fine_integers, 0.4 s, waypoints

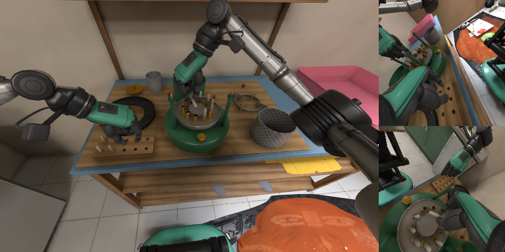R 513 -55 174, 7 -16 -99, -29 94 -17, 0, tips 15 37 124, 16 57 126, 7 45 63, -10 43 56, -22 41 51. L 397 143 114, 0 1 -100, -18 98 1, 10, tips 15 -29 124, 15 -65 125, 6 -44 74, -10 -40 66, -22 -39 60. Base. Head -6 40. Camera 149 -6 447, 66 -8 -75, -10 -100 2
51268,-5454,17428,-4601,30495,-2572,0,1479,3749,12448,1589,5685,12569,673,4484,6282,-1002,4287,5591,-2178,4115,5077,39706,14267,11387,2826,-31258,-85,988,1487,-2934,12404,1522,-6486,12521,620,-4358,7425,-973,-4020,6585,-2160,-3902,5973,0,0,0,-995,6985

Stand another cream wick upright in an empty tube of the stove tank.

50959,-6789,20625,-3353,26269,-937,36,1571,4638,12164,1741,4880,12321,670,4489,6278,-1015,4313,5581,-2094,4036,5120,39686,14237,11389,2827,-31261,-95,1004,1478,-2880,12401,1499,-6527,12522,608,-4360,7391,-974,-4019,6591,-2143,-3906,5980,2,-5,-2,-1007,6968
